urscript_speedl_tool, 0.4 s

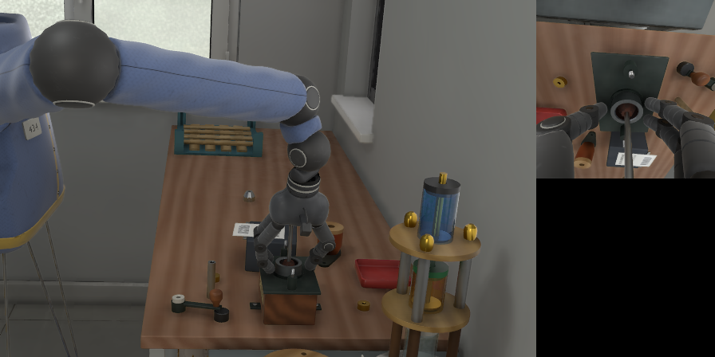R 80 633 1413, -6 95 30, -100 -3 -8, 60, tips 0 -42 177, 15 41 178, -15 41 178. Base. Camera 737, 2 31 95, 100 -6 0

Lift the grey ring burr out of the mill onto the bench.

speedl(in_tool([0.000, 0.000, 0.000, 0.00, 0.00, 0.00]), a=5)
rq_move(206)
set_thumb([0.000, 0.030, -0.007])
set_index([0.000, -0.023, -0.004])
set_middle([0.000, -0.022, -0.004])
set_base([0.000, 0.000, 0.000])
